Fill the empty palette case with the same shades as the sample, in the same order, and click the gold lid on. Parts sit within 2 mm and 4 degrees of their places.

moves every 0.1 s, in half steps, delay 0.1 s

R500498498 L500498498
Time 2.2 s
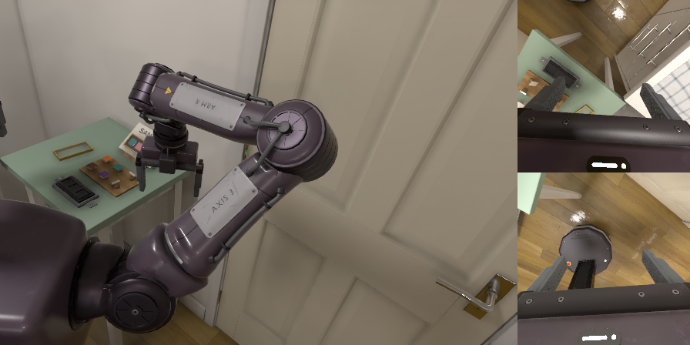C538 R472646408500600500600500502110e523566352 L357639431500600500400500498110e325568363

B500500497
B501500487
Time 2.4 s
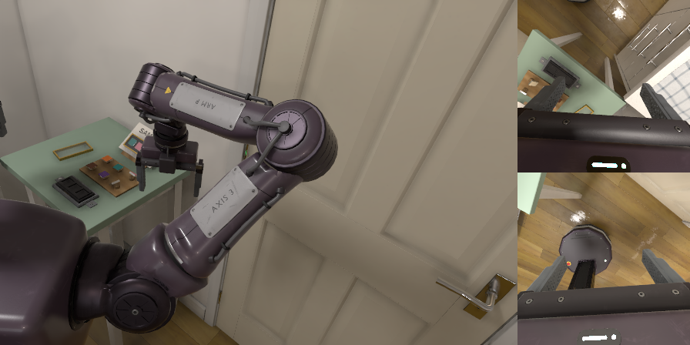C538 R472646408500600500600500502110e523566352 L357639431500600500400500498110e326568363

B503500475
B505499463
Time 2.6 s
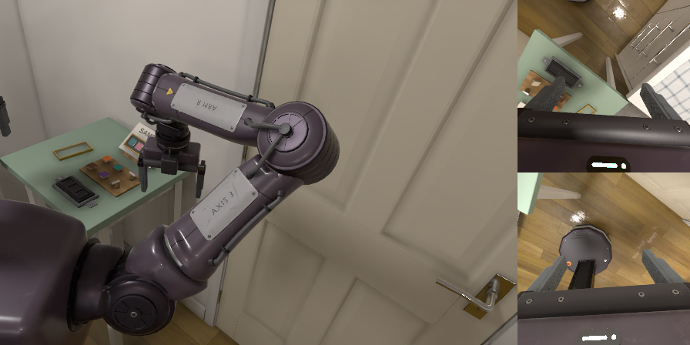C538 R475646407500600500600500498110e525566349 L361639434500600500400500502110e328568367

B506499452
L504500498 B506499443
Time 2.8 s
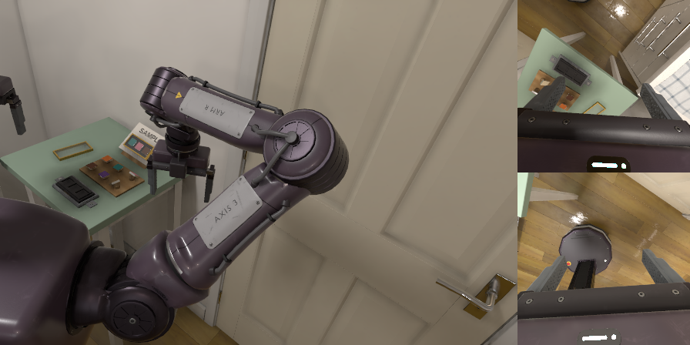C538 R482646404500600500600500491110e528566343 L370639439500600500400500509110e332568375

B507499435
B508498429
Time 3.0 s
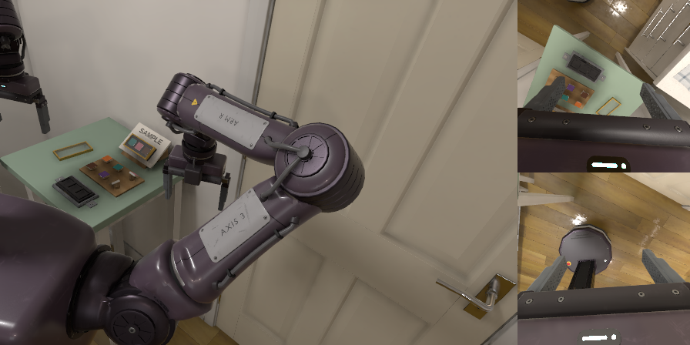C538 R492646399500600500598500481110e531566334 L384639445500600500402500519110e339568385

B508498426
B508499425
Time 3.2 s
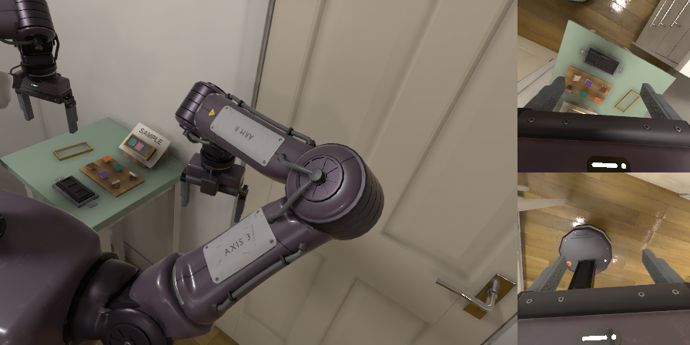C538 R502646392500600500595500470110e533566323 L400639450500600500405500530110e349568395

B509499426
B509498428
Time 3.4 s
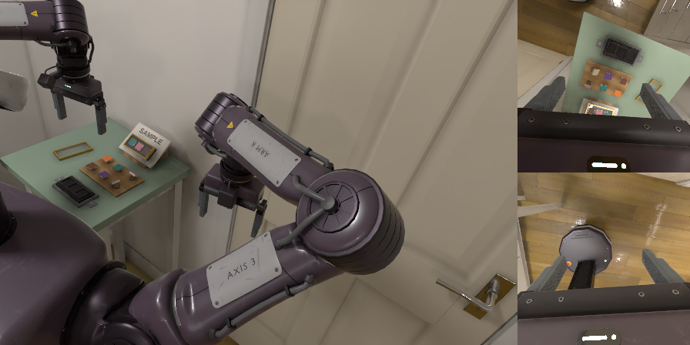C538 R511646384500600500591500459110e534566312 L417639454500600500409500541110e359568405

B507498433
R500500496 B506499441
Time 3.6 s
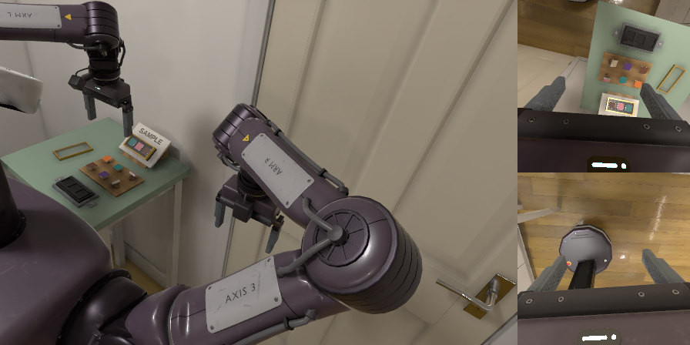C538 R519646376500600500586500450110e534566301 L433639455500600500413500550110e370568413

B506499450
B505499460
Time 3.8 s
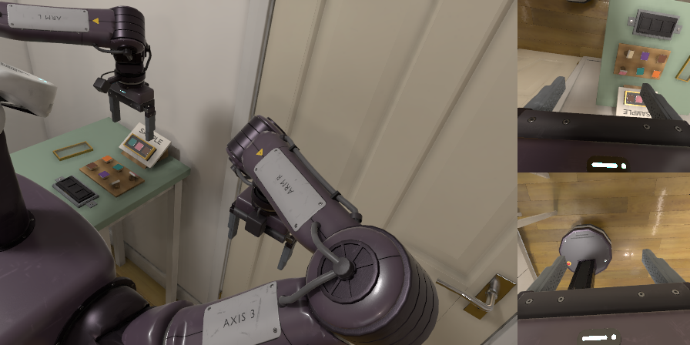C538 R525646369500600500582500443110e533566294 L444639455500600500418500557110e379568418

B503500471
B501500484
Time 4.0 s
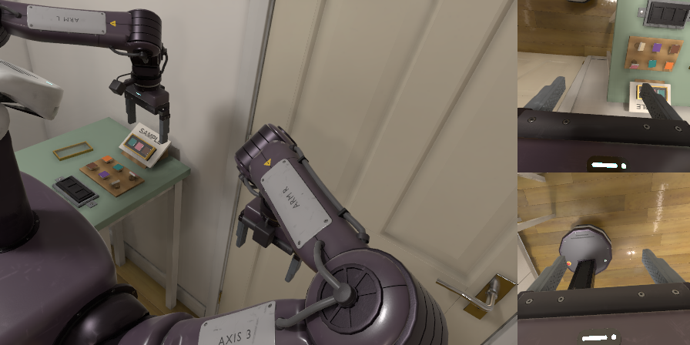C538 R527646365500600500579500439110e533566289 L452639455500600500421500561110e384568421

hold
hold
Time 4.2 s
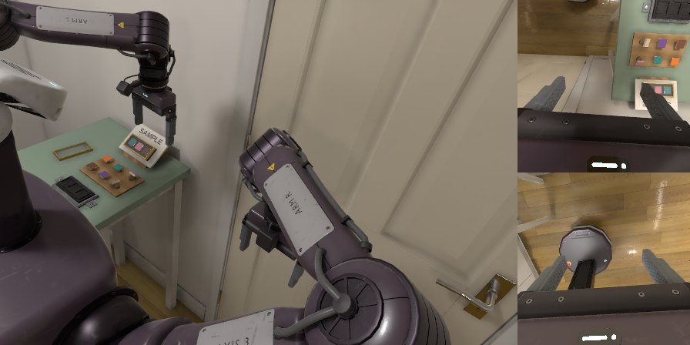C538 R528646364500600500579500438110e532566288 L453639454500600500421500562110e385568421

hold
hold
